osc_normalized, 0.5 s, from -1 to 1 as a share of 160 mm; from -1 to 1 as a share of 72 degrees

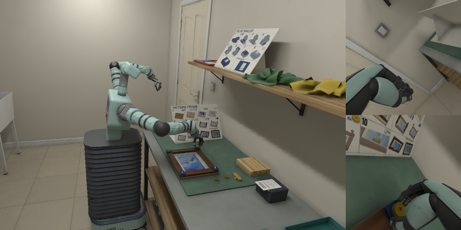R 547 -311 896, -1 -1 -100, 94 34 -1, 31, tips 12 17 104, 20 60 105, 5 61 105. L 410 362 1155, 1 0 -100, -100 3 -1, 0, tips 12 -36 104, 20 -41 105, 6 -43 105. Base. Camera -103 -1666 1635, 30 90 -33, 95 -30 5

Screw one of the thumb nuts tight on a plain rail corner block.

[0.008, -0.002, -0.001, 0.002, -0.001, 0.769, 0.20, 0.000, 0.000, 0.000, 0.000, 0.005, 0.006, 0.000, 0.000, 0.000, 0.001, -0.002, 0.000, 0.000, 0.000, 0.000, 1.00, 0.000, 0.000, 0.000, 0.000, 0.000, 0.000, 0.000, 0.000, 0.000, 0.000, 0.000, 0.000]
